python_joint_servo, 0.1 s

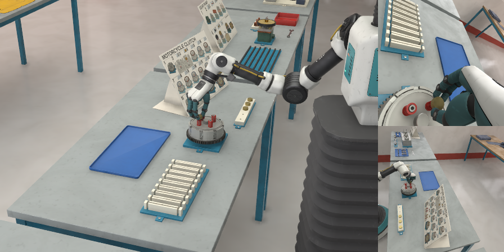R joints 27 21 85 44 -84 -39, 545 -302 129, -1 -1 -100, 76 65 -1, 16, tips 14 30 124, 24 60 125, 6 62 125, -10 40 61, -21 40 55. Torso joints 449. Base. Camera 482 1543 1054, 5 -88 -47, -100 -6 1
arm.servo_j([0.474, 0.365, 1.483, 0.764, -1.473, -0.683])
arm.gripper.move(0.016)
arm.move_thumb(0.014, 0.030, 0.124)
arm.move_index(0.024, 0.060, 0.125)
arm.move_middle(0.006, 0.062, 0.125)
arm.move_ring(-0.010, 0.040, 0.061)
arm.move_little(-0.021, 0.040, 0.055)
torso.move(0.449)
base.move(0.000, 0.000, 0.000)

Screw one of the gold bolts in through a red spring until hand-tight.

arm.servo_j([0.369, 0.259, 1.626, 0.366, -1.356, -0.163])
arm.gripper.move(0.001)
arm.move_thumb(0.018, 0.052, 0.117)
arm.move_index(0.022, 0.050, 0.122)
arm.move_middle(0.005, 0.050, 0.121)
arm.move_ring(-0.010, 0.040, 0.058)
arm.move_little(-0.021, 0.040, 0.053)
